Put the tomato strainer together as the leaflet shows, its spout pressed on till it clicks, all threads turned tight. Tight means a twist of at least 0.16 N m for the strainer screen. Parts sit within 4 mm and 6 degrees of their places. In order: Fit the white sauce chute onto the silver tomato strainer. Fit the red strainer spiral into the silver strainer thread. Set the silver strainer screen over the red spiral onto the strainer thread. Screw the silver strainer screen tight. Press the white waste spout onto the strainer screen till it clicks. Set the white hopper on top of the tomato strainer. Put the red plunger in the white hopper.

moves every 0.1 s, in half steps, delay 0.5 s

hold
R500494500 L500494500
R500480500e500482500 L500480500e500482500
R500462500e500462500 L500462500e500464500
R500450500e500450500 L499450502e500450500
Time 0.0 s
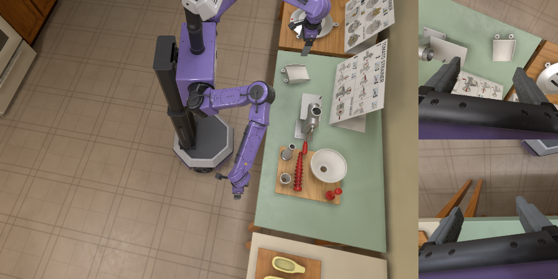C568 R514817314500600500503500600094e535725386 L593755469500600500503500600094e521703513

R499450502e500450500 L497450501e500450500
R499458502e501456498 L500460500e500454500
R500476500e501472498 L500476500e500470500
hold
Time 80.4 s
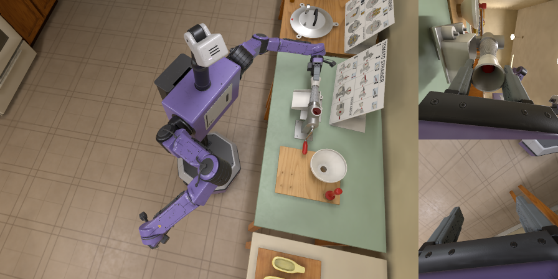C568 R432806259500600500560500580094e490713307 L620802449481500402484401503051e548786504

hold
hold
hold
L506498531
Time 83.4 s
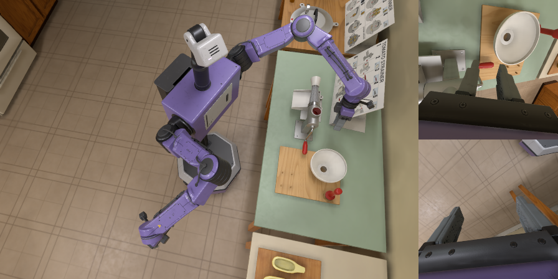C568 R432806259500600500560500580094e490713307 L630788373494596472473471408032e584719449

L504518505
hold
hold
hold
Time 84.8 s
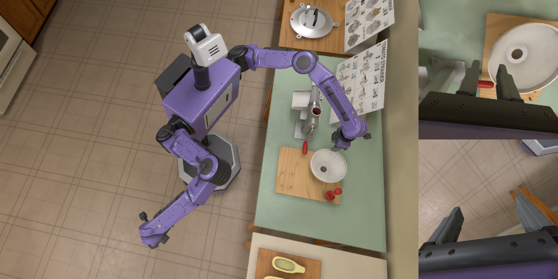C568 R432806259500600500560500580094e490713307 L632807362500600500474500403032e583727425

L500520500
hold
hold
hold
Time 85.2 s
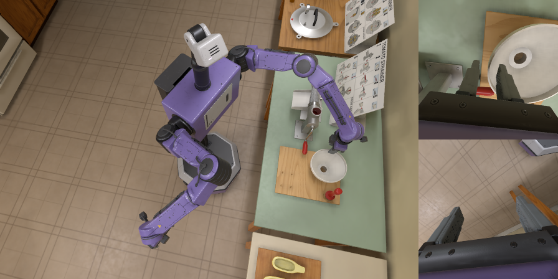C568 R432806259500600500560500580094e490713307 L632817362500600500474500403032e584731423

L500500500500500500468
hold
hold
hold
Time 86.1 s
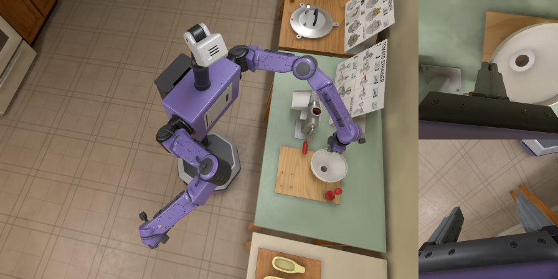C568 R432806259500600500560500580094e490713307 L632819362500600500474500403003e584733423

L496396523498514499500
L497384537500526500500
L496378548501532503500
L495382562501536503500
L493392577499536502500
L491408596500536500500
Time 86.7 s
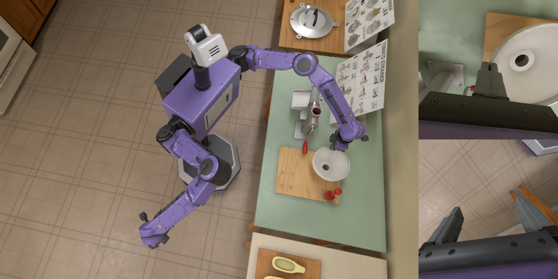C568 R432806259500600500560500580094e490713307 L632808363500600500472500404003e584725428

L491424612500536500500
L491436621502536501500
L491442621501536503500
L490438614501536503500
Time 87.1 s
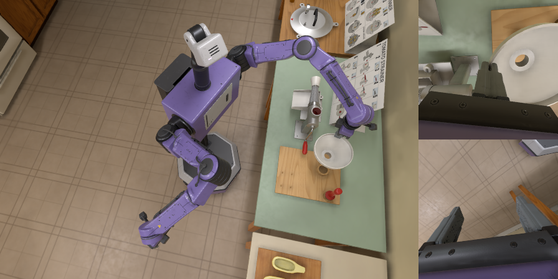C568 R432806259500600500560500580094e490713307 L631786372500600500452500412003e581714441

L492438603502534501500e478514591
L492464578502524501500
L495496553502514501500
L497512526
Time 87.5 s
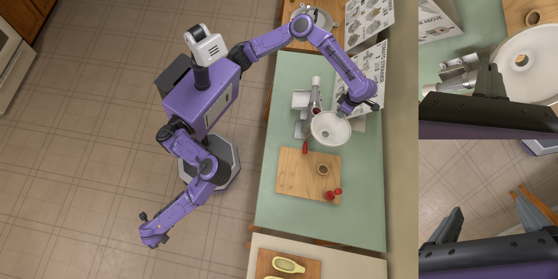C568 R432806259500600500560500580094e490713307 L629771393501600500433501426003e578710463

L500508509
hold
hold
hold
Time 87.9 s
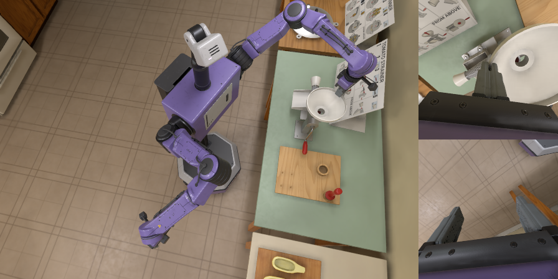C568 R432806259500600500560500580094e490713307 L627762411501600500420501440003e575713477

hold
L500500500499500502500
L500504500
L497508501
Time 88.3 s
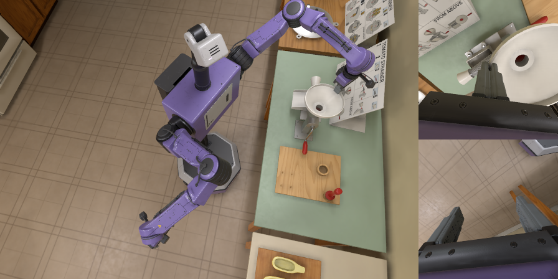C568 R432806259500600500560500580094e490713307 L627764413500600501419501441003e575714478

L496510500497500501500
L497510501
L499510502
L500512500
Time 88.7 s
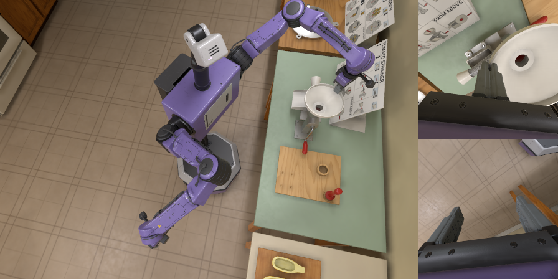C568 R432806259500600500560500580094e490713307 L627764413500600501419500441003e575714478

L500512500
L498510499
L497510501
L499510502
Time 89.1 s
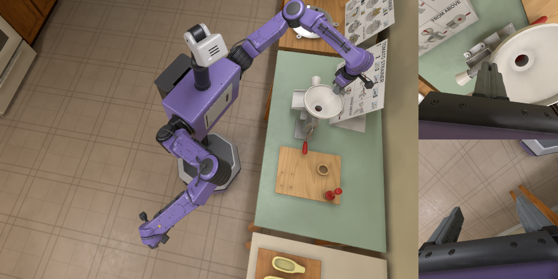C568 R432806259500600500560500580094e490713307 L627766413500600500419500441003e575715479

L500512500
L500512500
L500510500
L500510500
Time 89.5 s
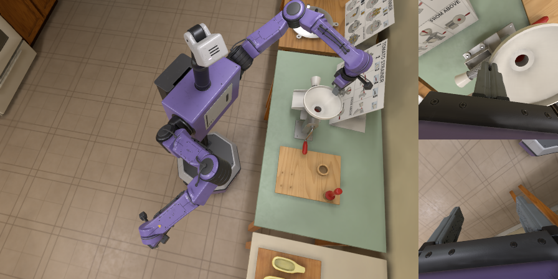C568 R432806259500600500560500580094e490713307 L627768413500600500419499441003e575716479

hold
hold
L500498500
hold
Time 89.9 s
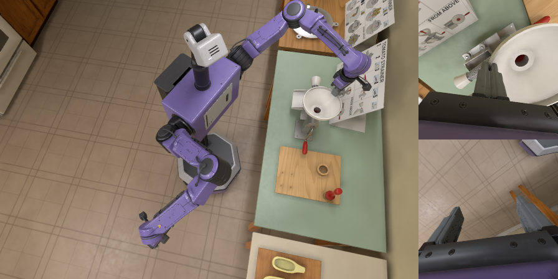C568 R432806259500600500560500580094e490713307 L627771413500600500419499441003e576717480

hold
hold
hold
hold
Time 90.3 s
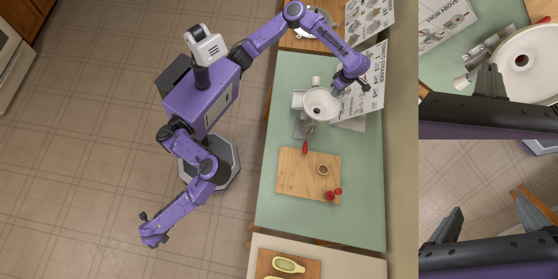C568 R432806259500600500560500580094e490713307 L627772413500600500419499441003e576717480

L497500501500500500519
hold
hold
L500500500
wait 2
L501470498
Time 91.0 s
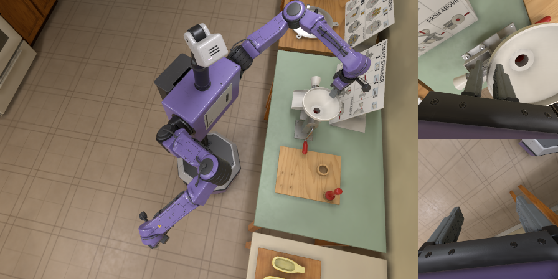C568 R432806259500600500560500580094e490713307 L627772413500600500419500441022e576717480

L501440489
L498426455495500497500
L494434418492500493500
L489450386487498490500
L489464370485498489500
L490478361484498488500
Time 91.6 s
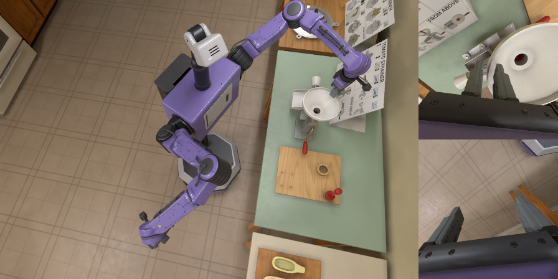C568 R432806259500600500560500580094e490713307 L627767413500600499419499441022e575715478

L490486359483500486500
L489494358483500486500
L489498358482500487500
L489508358482498487500e504506412
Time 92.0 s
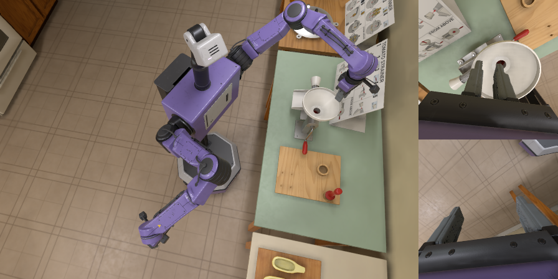C568 R432806259500600500560500580094e490713307 L626756394505600493420500440022e575708466

L490518359482498487526
L491538366483498486500
L492556373483500486500
L493578388482500487500
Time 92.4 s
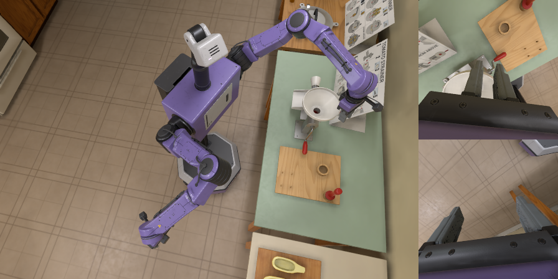C568 R432806259500600500560500580094e490713307 L624754367513598483420500440022e576705450

L494594402480498486500
L497610416480498486500
L500616427483500486500
L507614435484500488500
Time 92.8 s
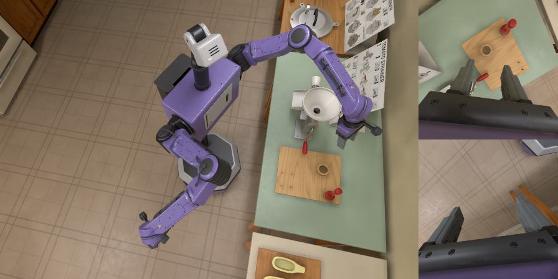C568 R432806259500600500560500580094e490713307 L622760341521594473421501439048e576708433

L513606441484500488500e506558453
L520588449485498489500
L520568461489500491500
L515540478
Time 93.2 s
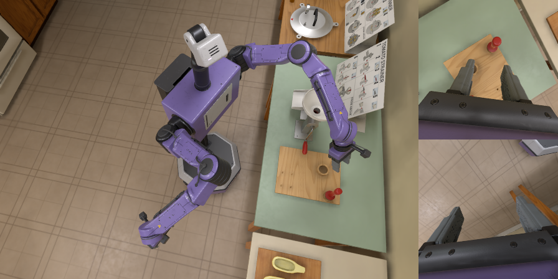C568 R432806259500600500560500580094e490713307 L621780324528589464421500439048e576715421

L508518493
hold
hold
hold
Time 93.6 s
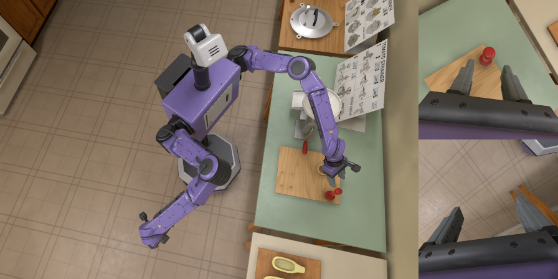C568 R432806259500600500560500580094e490713307 L624797314534583456421500438048e577725413

L510524490498498499500
L518546480
L523558472
L523554472
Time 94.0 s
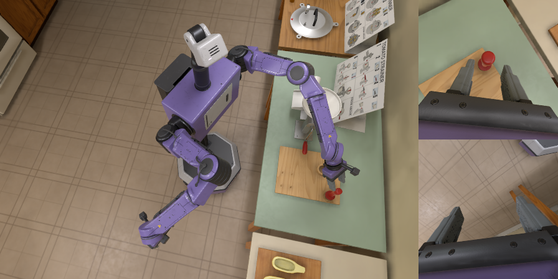C568 R432806259500600500560500580094e490713307 L625799313535583455421500439048e577727412

L519546474
L515536481
L509522489
hold
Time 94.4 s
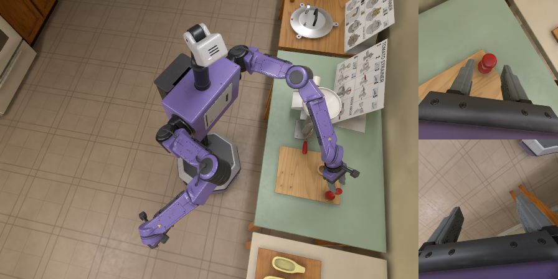C568 R432806259500600500560500580094e490713307 L627806310535582455422500438048e576734408

hold
hold
hold
L500500500500500500460
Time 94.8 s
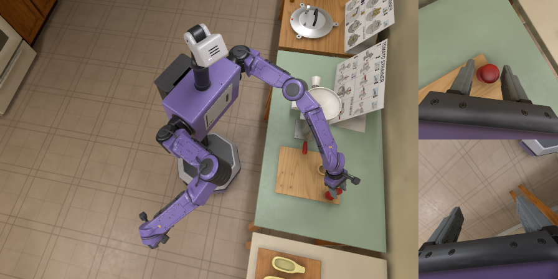C568 R432806259500600500560500580094e490713307 L630813306535582455421500438048e573745402

L500500500500500500460
L500500500500500500467
hold
hold
hold
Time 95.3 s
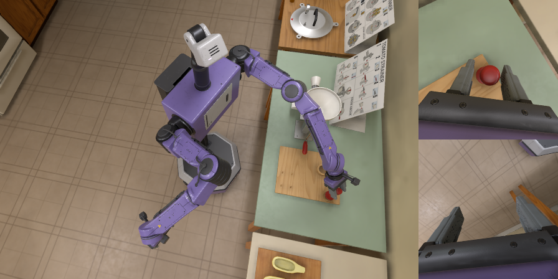C568 R432806259500600500560500580094e490713307 L631813306535582455422500438047e573745402

L500468500
L502436501
L505404507500502500500
L506390517500504500500
L508378526500508500500
L512370532500508500500
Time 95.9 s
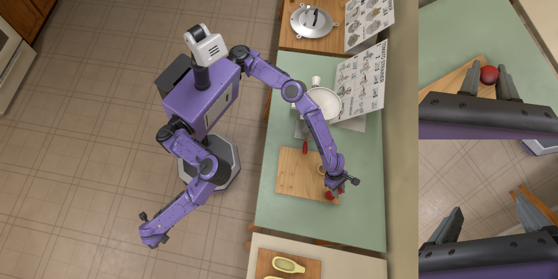C568 R432806259500600500560500580094e490713307 L630813306535582455422500438030e573744402

L515366534502510501500e511450541
L517366535502510501500
L517366539502510501500
L515368543500510500500
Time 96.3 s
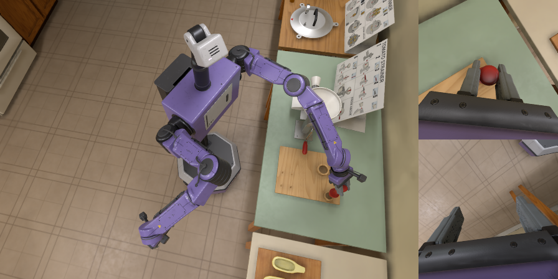C568 R432806259500600500560500580094e490713307 L631795307535582454421500439030e575733407

L512372553500510500500
L507378564500510500500
L502390582500508500500
L497404597500508500500
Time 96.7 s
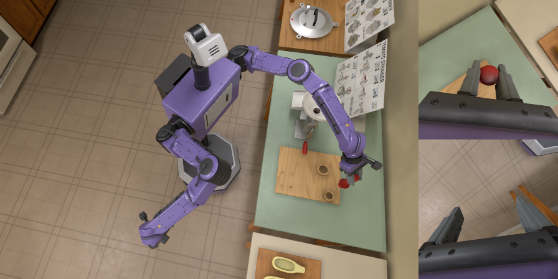C568 R432806259500600500560500580094e490713307 L634770314532582453417500444030e577723414

L490428614502510501500
L483452626501510503500e512480629
L477476634501510503500e511496642
L473492637501510503500
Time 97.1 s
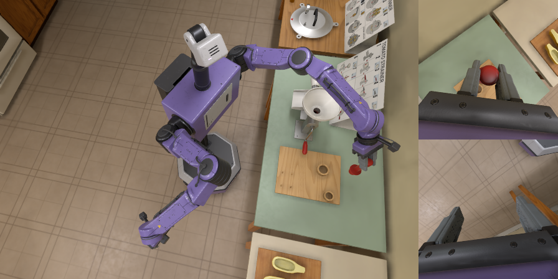C568 R432806259500600500560500580094e490713307 L636746324529582451413500450030e577714424

L467502635502510501500
L461506634502510501500
L451508631502510501500
L444512627501510503500
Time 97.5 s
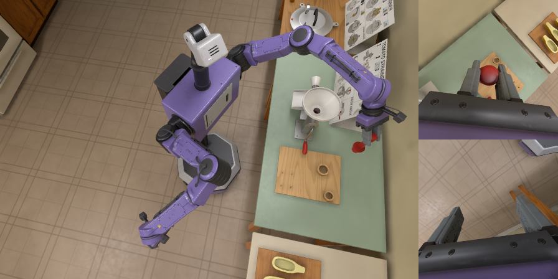C568 R432806259500600500560500580094e490713307 L634733346526582449411500455030e579709448

L435518619501510503500
L433526607501508503500e477584597
L443544580502506501500e482584572
L463562553e487578550
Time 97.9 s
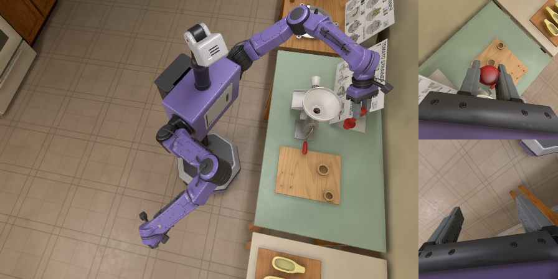C568 R432806259500600500560500580094e490713307 L627733371523582447408501461030e576714474

L482576524
L493580508
L497578501
L497568501
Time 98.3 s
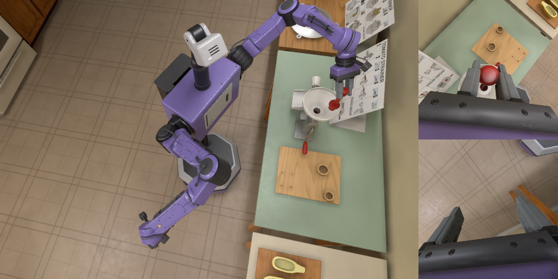C568 R432806259500600500560500580094e490713307 L615736393520581445406500466030e572728493

L499542502
L499518502
hold
hold
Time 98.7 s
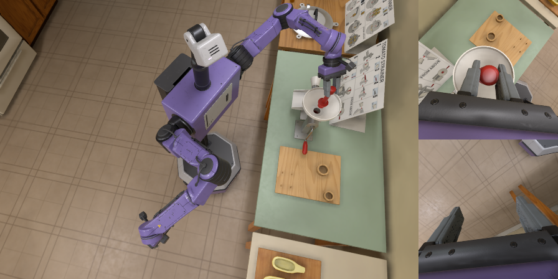C568 R432806259500600500560500580094e490713307 L612750398519582446406500467030e570738499

hold
hold
L500500500
L500504500
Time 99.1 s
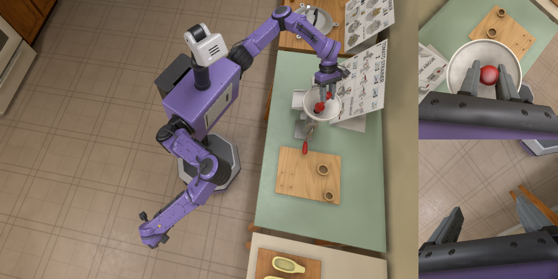C568 R432806259500600500560500580094e490713307 L612757398519582446406500467030e569741500

L500508500
L500512500
L500512500
L500512500
L500510500
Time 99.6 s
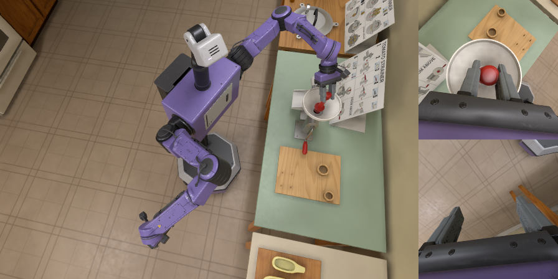C568 R432806259500600500560500580094e490713307 L612758398519582446406500467030e569741500

L500512500
L500512500
L500512500
L499512502
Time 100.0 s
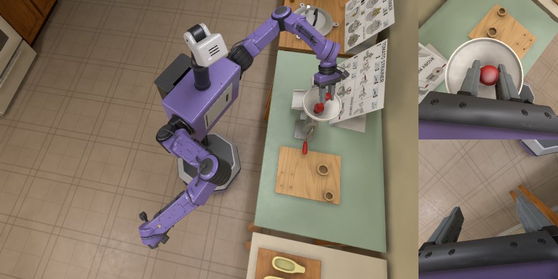C568 R432806259500600500560500580094e490713307 L612760398519582446406500467030e569742500

L499512502
L500510500
L500510500
L500512500
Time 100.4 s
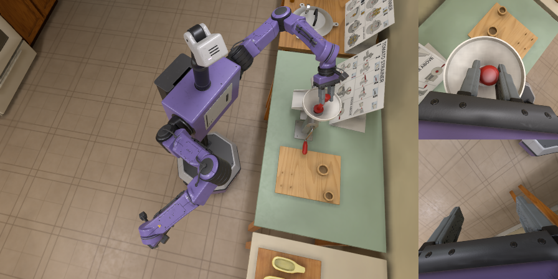C568 R432806259500600500560500580094e490713307 L612762398519582446406500467030e569743500

L500512500
L500510500
L500506500
hold
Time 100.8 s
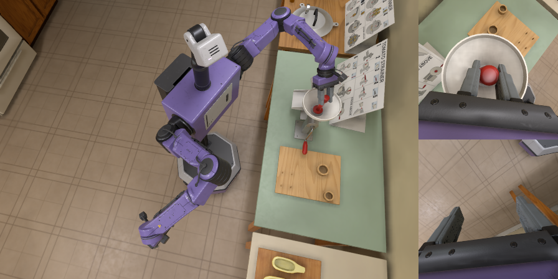C568 R432806259500600500560500580094e490713307 L612764398519582446406500467030e569743501

hold
hold
hold
L498502499
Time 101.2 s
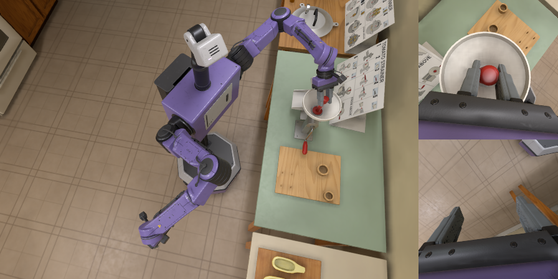C568 R432806259500600500560500580094e490713307 L612766398519582446406500467030e568744501

hold
hold
L498502499499500502516
hold
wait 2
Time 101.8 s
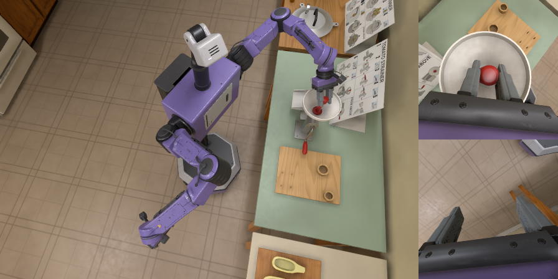C568 R432806259500600500560500580094e490713307 L612767398519582446406501467030e568744501

L498488508
L494470519
L488450533
L484438539
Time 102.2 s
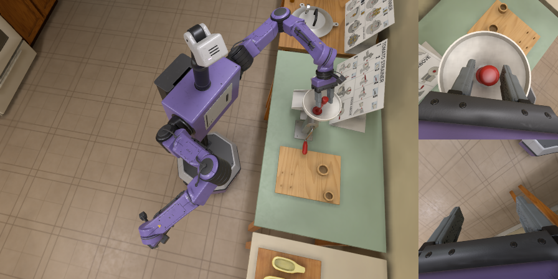C568 R432806259500600500560500580094e490713307 L612767397519582446406500467046e568744501

L483432546
L485430547
L485434542
L489444535
L492460526
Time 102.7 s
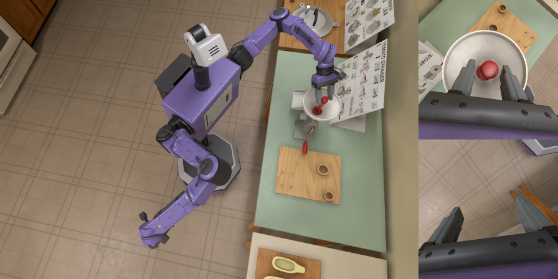C568 R432806259500600500560500580094e490713307 L610761402519582446406500467046e567746503

L495480513
hold
hold
hold
